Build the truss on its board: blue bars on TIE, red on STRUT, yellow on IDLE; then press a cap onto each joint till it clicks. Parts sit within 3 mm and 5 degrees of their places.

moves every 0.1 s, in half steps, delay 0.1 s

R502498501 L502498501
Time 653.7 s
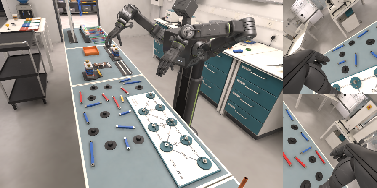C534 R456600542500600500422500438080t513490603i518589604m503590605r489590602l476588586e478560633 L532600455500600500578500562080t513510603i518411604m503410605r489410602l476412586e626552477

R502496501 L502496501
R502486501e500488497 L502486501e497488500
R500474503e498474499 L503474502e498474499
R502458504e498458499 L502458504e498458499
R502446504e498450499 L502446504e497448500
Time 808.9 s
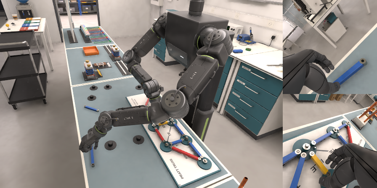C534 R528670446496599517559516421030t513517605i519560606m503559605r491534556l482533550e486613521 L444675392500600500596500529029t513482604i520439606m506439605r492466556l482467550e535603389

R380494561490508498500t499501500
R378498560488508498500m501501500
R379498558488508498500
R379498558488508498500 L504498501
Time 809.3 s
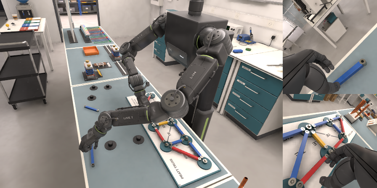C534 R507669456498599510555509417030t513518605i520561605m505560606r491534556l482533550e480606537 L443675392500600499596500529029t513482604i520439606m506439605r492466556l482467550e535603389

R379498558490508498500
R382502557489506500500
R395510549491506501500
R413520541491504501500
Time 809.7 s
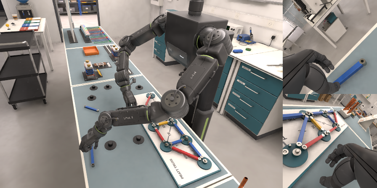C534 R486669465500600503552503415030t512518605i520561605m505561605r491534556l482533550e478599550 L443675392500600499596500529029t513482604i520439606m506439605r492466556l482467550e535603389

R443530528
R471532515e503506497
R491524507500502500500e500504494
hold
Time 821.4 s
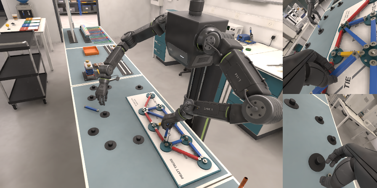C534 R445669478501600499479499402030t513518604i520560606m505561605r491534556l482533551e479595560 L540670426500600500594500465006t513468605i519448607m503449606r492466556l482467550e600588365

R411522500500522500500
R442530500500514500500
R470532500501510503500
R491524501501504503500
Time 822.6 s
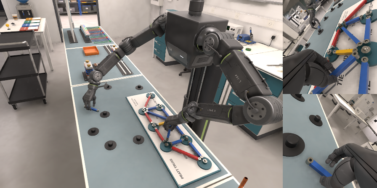C534 R423680478500600500461500408030t513518604i520560606m505561605r491534556l482533551e478601546 L543674427495600502594505466006t513468605i519448607m503449606r492466556l482467550e602589366

L502506501
L502510501
L501514503
L501518503
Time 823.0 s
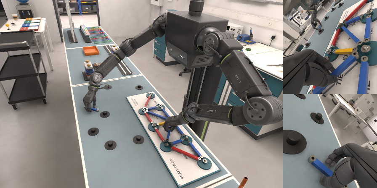C534 R423683478500600500461500408030t513518604i520560606m505561605r491534556l482533551e479603544 L543675427495600502594506467006t513468605i519448607m503449606r492466556l482467550e602590367

L502518501
L502514501
hold
hold
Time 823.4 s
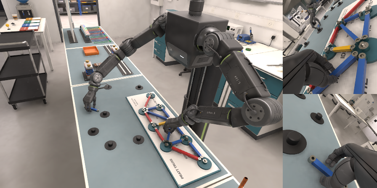C534 R423683478500600500461500408030t513518604i520560606m505561605r491534556l482533551e478603544 L543678427495600502594506467006t513468605i519448607m503449606r492466556l482467550e602592368

hold
hold
hold
R499498502
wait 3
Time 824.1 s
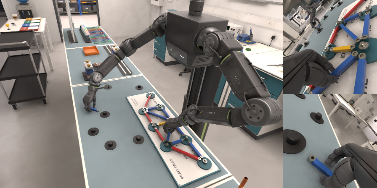C534 R423683478500600500461500408030t513518604i520560606m505561605r491534556l482533551e478603544 L543678427495600502594506467006t513468605i519448607m503449606r492466556l482467550e602592368

Rt500505500i498494500m498494500
Rt501513500i499495500m498493500
Rt501513500i499494500m498493500
Rt502514499i500493500m500492499
Rt501509499i500493499m500492498
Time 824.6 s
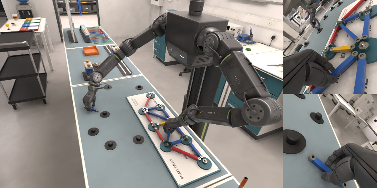C534 R423683478500600500461500408013t514529604i518555606m503554605r491534556l482533551e478603544 L543678427495600502594506467006t513468605i519448607m503449606r492466556l482467550e602592368

Rt501507499i499492499m501492498
Rt500511497i499490497m501491497
Rt500516495
Rt501521492
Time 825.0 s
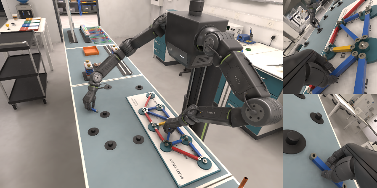C534 R423682478500600500461500408007t514530605i518551606m504549605r491534556l482533551e478603544 L543678427495600502594506467006t513468605i519448607m503449606r492466556l482467550e602592368

Rt500523491
Rt499524490
Rt499524490m500492497
hold
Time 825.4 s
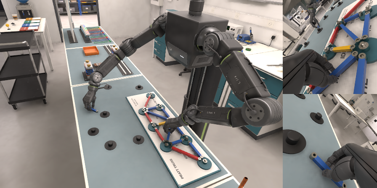C534 R423682478500600500461500408006t514533605i518552606m504551606r491534556l482533551e478603544 L543678427495600502594506467006t513468605i519448607m503449606r492466556l482467550e602592368

R502496501 Lt498496498i499507498m501507497
R502480501 Lt499499499i500502499m500502499
R506458502500502500500 L502498501t500501500i500499500m500499500
R525434507500506500500 L502498501i500498500
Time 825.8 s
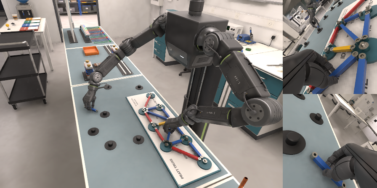C534 R423682478500600500461500408006t514533605i518553606m503552606r491534556l482533551e478602544 L543678427495600502594506467008t513470605i519449607m503449606r492466556l482467550e602592368

R553422513500512500500 Lt500501500i500497500m500497500
R588438521500518500500 Li500497500m499497500
R614464526500520500500 L501494503t500506500i500495500m500495500
R630488528499522497500 L497476501t500511499i500493499m501491499
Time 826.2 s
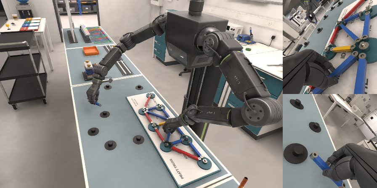C534 R433670481499600501454500411006t513534605i518553606m503552606r491534556l482533551e478596557 L543678427495600502594506467013t513471605i519445607m502446606r492466556l482467550e602592368

R633496527499522497500 L488458498t500515499i501489499m502487499
R633500527499524497500 L455452488t499514499i501490499m502487499
R632500529500524500500e561520556 L419458477499502497500m502493500
R631500530500526500500 L386474469m501499500
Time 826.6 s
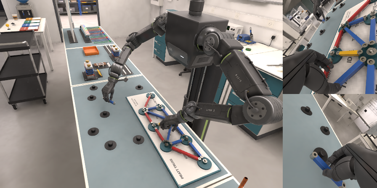C534 R455669485500600500443500418006t513534605i518553606m503552606r491534556l482533551e488598570 L539671426495600502594506467040t513486605i519434606m504432605r492466556l482467550e602589366

R630500528500524500500 L372486466499502497500
R630500528498526499500 L367494467e410518495
R630500528500524500500 L367496467499502497500i500501500
R631498530500526500500 L365496466
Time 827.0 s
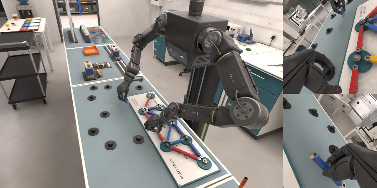C534 R478669490500600500431500428006t513534605i518553606m503552606r491534556l482533551e499602578 L517669420497600501594504466043t512489604i520432606m505433605r492466556l482467550e590592364

R631500530501524498500 L366496464499502497500
R632500529501524498500e566522517 L366496464
R630500528500522500500e567522514 L368498465499502497500
R630500528500522500500 L368498465
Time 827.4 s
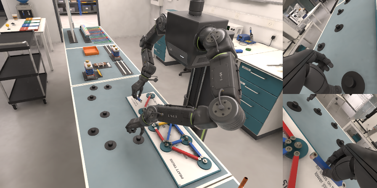C534 R500669495500600500421500439006t513534605i518553606m503552606r491534556l482533551e511605583 L494669414499600501594502465043t512489604i520433606m505433605r492466556l482467550e572593365

R628500527500522500500 L370498466
R616506525500518500500e590520509 L381504470498500499500
R599512521500514500500e597514509 L399510474
R570522517500510500500e583508506 L430520481
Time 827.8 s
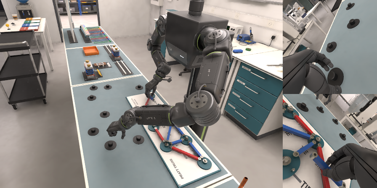C534 R519669499500600500415500448006t513534605i518553606m503552606r491534556l482533551e525609585 L474669409500600501593501464043t512489604i520433606m505433605r492466556l482467550e554591368

R543526511e556506503 L459526490
R519520505e526504499 L484522496500500500500
R508510501 L496512499
hold
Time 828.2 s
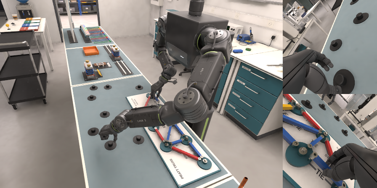C534 R528673501500600500412500452006t513534605i518553606m503552606r491534556l482533551e536610586 L464673406500600500593500464043t512489604i520433606m505433605r492466556l482467550e545592373

hold
R502500501
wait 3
R502500501
hold
hold
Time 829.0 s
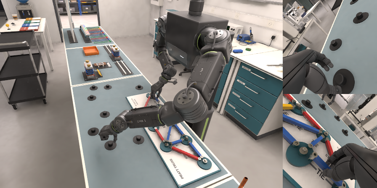C534 R528674501500600500412500452006t513534605i518553606m503552606r491534556l482533551e536610586 L464674406500600501593500464043t512489604i520433606m505433605r492466556l482467550e544592373

R504502501502502507500e520502497
R504502501503502514500e540504495
R506504502503502514500
R504504501e535502498
R502504501e525500501
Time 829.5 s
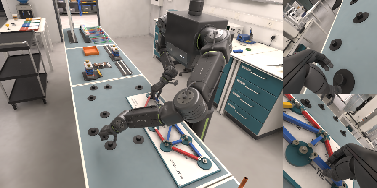C534 R528674501496600501412496453006t513534605i518553606m503552606r491534556l482533551e541611585 L464674406500600501593500464043t512489604i520433606m505433605r492466556l482467550e544592373

R500506500e522500499
R500510500e513500498
R502514501
R502518501
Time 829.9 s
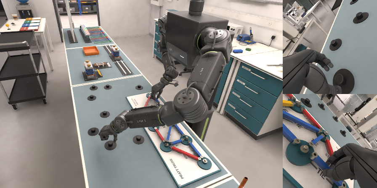C534 R529675501493600501412495453006t513534605i518553606m503552606r491534556l482533551e545611585 L464674406500600501593500464043t512489604i520433606m505433605r492466556l482467550e544592373

R502518501
R502514501
hold
hold
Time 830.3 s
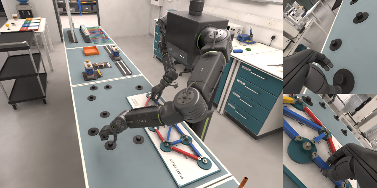C534 R529678501493600501412495453006t513534605i518553606m503552606r491534556l482533551e545611584 L464674406500600501593500464043t512489604i520433606m505433605r492466556l482467550e544592373

hold
R501502503t498502499i500495498m500495498 L503518503t500495500i500505500m500505500
R501500503t500501500i500500501m500499500 L503536503499500502500
Rt500499500i500501500m500501500 L503546503t500495500i500505500m500505500
Rt500499500i500502500m500502500 L504540501t500496500i500506500m500505500
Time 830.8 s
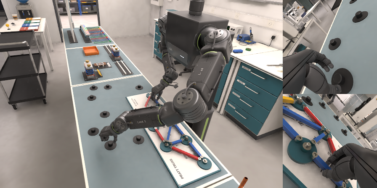C534 R529678501493600501412494453007t513533605i518553606m503552606r491534556l482533551e545611584 L464675406500600501593500464039t512487604i520435606m505435606r492466556l482467550e544593374

R502500501t500499499i499502499m500503499 L503524503t500496500i500506500m500505500
R502494501t500498500i499503500m500503500 Lt500496500i500506500m500505500
R498476499t500490499i500507499m500507499 Lt500496500i500506500m500506500
R489458502t499485499i501511499m501511499 Lt500496500i500506500m500506500
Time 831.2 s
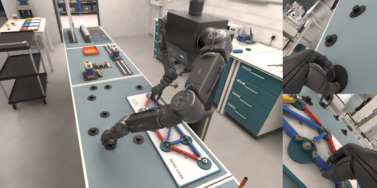C534 R529678502493600501412495453012t513531605i518556606m503555606r491534556l482533551e545611584 L464682407500600500593501463028t512482604i520442606m505441606r492466556l482467550e543596377

R456452505500498500500t499483499i502512499m502513499 Lt500496500i500506500m500506500
R420458509500496500500t499488500i502507500m502508500 L500494500t500498500m500506500
R388472511499494497500i501502500m501503500 L500478500t500496499i500503499m500502499
R375486510499494497500e406478513 L502454501t501489497i499505498m500504497r500500498l500500498
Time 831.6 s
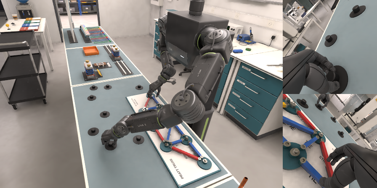C534 R522671502493600501412495452041t512514604i519568605m505568605r491534556l482533551e541609587 L465682407499600500593501464019t512480605i520448606m505448606r492466556l482467550e543596377

R368494512499494497500 L519426500t502481495i499508497m500506496e527462461
R366496511500494500500 L540410500t502481494i499509497m500508496r500500497l501500498
R366496511501494498500 L577424498t502481495i498510497l501500498
R368498512501494498500 L610454497m500509497r500500498
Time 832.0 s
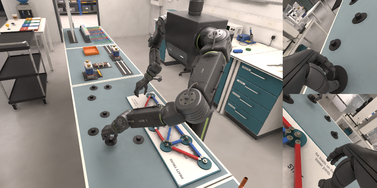C534 R500670504495600501414496449043t512512604i520568605m505568605r491534556l482533551e525605589 L466671406499600500593501464016t513478604i520449606m505448605r492466554l482467549e547591371

R368498512499494497500 L631482496r500500498l500500498
R366498511498494499500 L637494496r500500498l500500498
R366498513498494499500 L639500497
R364498512501494498500 L639500497m499509496r500500498l500500498
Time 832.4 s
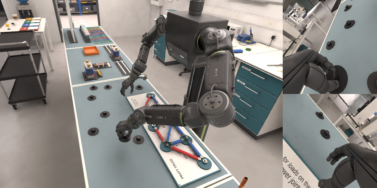C534 R477670506497600501416498445043t512512604i520568605m505568605r491534556l482533551e513600588 L486666406499600500593501464016t513477604i520449606m506448605r492467551l482467546e565588363

R366498513501494498500 L639502497
R366496511499494497500 L639500497
R366496511498494499500 L639502497r500499498l500499499
R368498512499494497500 L635502498
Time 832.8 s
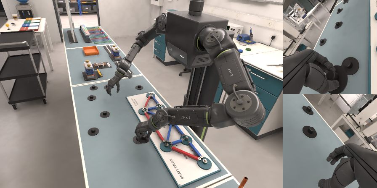C534 R453670508499600501419499442043t512512604i520568605m505568605r491534556l482533551e503598584 L509666405499600500593501464016t513477604i520449606m505448605r492467549l482467545e584583360

R368498512501494498500 L624506498
R370500513 L604512499
R381504510500496500500 L574522501r499499499l500499499
R399512508500496500500 L544528501
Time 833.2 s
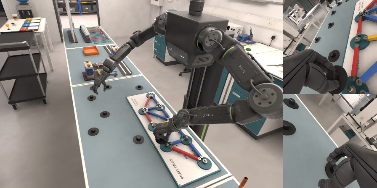C534 R432670510500600500421500439043t512512604i520568605m505568605r491534556l482533551e493597577 L529666404499600500593501464016t513477604i520449606m505448605r492466548l482466544e599576360

R431522507e463504450 L522520499
R460528505
R486522503 L504502501
hold
